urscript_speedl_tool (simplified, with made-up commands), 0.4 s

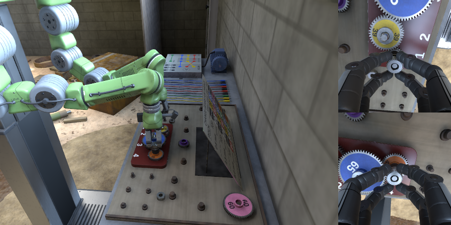R -75 560 686, 0 100 0, 5 0 -100, 7, tips 18 -12 146, 18 11 147, -18 9 147, -18 -10 147. L -71 559 873, 0 100 0, -100 0 1, 5, tips 19 10 147, 18 -11 146, -18 -10 147, -18 9 147. Base. Camera 656, -2 53 85, 100 4 0

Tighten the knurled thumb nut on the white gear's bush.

right: speedl(in_tool([0.002, -0.001, 0.001, 0.00, 0.00, 2.09]), a=5)
right: rq_move(255)
right: set_thumb([0.000, 0.055, -0.026])
right: set_index([0.000, -0.068, -0.044])
right: set_middle([0.000, -0.068, -0.046])
right: set_ring([0.000, 0.069, -0.046])
left: speedl(in_tool([0.001, 0.000, 0.000, 0.00, 0.00, 2.08]), a=5)
left: rq_move(255)
left: set_thumb([0.001, -0.026, -0.014])
left: set_index([0.000, 0.037, -0.020])
left: set_middle([0.000, 0.037, -0.020])
left: set_ring([0.000, -0.041, -0.023])
set_base([0.000, 0.000, 0.000])
